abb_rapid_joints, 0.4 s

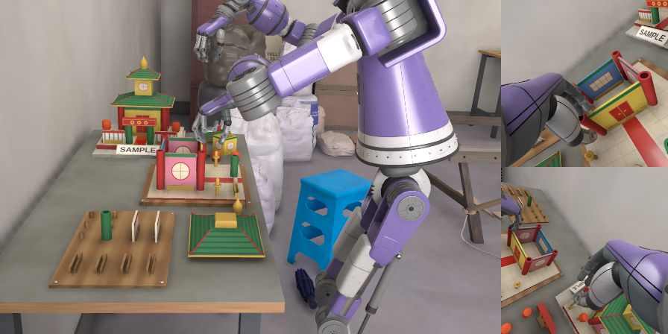R joints 50 58 -13 99 80 -85 -19, 476 -324 1109, 1 0 -100, 77 64 1, 20, tips 15 30 125, 24 65 125, 6 64 125, -10 40 66. L joints 71 16 -88 109 21 -101 95, 415 -27 935, 2 4 -100, -99 -17 -2, 33, tips 15 -23 125, 24 -70 125, 6 -71 125, -10 -40 66. Torso joints 515. Base. Camera 205 1343 1346, 7 -94 -33, -99 -9 5
T_ROB_R: MoveAbsJ [50.5,57.9,-13.1,99.4,79.9,-84.8,-19.4], vmax, fine, tool0;
T_ROB_R: g_MoveTo 19.7;
T_ROB_R: Set_thumb [14.8,29.6,124.7];
T_ROB_R: Set_index [23.6,64.5,125.0];
T_ROB_R: Set_middle [6.0,64.0,125.1];
T_ROB_R: Set_ring [-9.9,39.9,65.7];
T_ROB_L: MoveAbsJ [71.2,16.2,-87.7,108.9,20.7,-100.7,95.4], vmax, fine, tool0;
T_ROB_L: g_MoveTo 32.6;
T_ROB_L: Set_thumb [15.1,-23.0,124.7];
T_ROB_L: Set_index [24.0,-70.2,125.5];
T_ROB_L: Set_middle [6.2,-70.9,124.9];
T_ROB_L: Set_ring [-10.0,-40.0,66.0];
Set_torso [514.8];
Set_base [0.0,0.0,0.0];

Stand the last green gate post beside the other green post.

T_ROB_R: MoveAbsJ [50.4,57.9,-13.2,99.3,79.8,-84.8,-19.4], vmax, fine, tool0;
T_ROB_R: g_MoveTo 20.2;
T_ROB_R: Set_thumb [14.8,29.4,124.7];
T_ROB_R: Set_index [23.6,64.6,125.0];
T_ROB_R: Set_ring [-9.9,39.8,65.4];
T_ROB_L: MoveAbsJ [71.6,31.3,-84.3,109.6,23.1,-88.1,87.7], vmax, fine, tool0;
T_ROB_L: Set_thumb [15.0,-23.0,124.8];
T_ROB_L: Set_index [24.0,-70.3,125.5];
T_ROB_L: Set_middle [6.2,-71.0,124.9];
T_ROB_L: Set_ring [-10.0,-39.9,65.5];
